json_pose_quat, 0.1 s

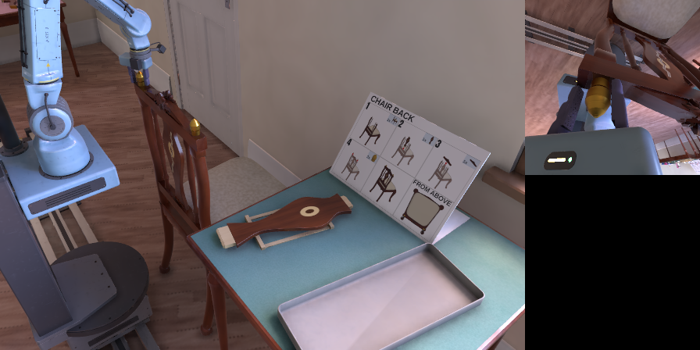R 389 64 979, -1 -1 -100, 54 -84 0, 44. Base. Camera -69 -1270 1645, 45 64 -62, 81 -58 0
{"arm": {"position": [0.389, 0.064, 0.979], "rotation": [0.002, 0.959, 0.283, -0.005], "gripper": 0.044}, "base": [0.000, 0.000, 0.000]}

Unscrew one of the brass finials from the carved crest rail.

{"arm": {"position": [0.387, 0.065, 0.979], "rotation": [0.001, 0.971, 0.240, -0.005]}}
